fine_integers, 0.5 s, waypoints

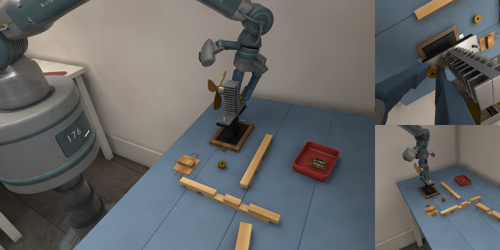R 657 214 922, -23 -7 -97, -85 -47 24, 22. Base. Camera 733 -509 1340, -28 77 -58, 96 25 -12
65723,21375,92230,25356,-15096,-2441,2212,0,0,0

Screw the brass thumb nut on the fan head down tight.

65868,22361,92172,13730,-26846,-3334,932,14,-1,-2
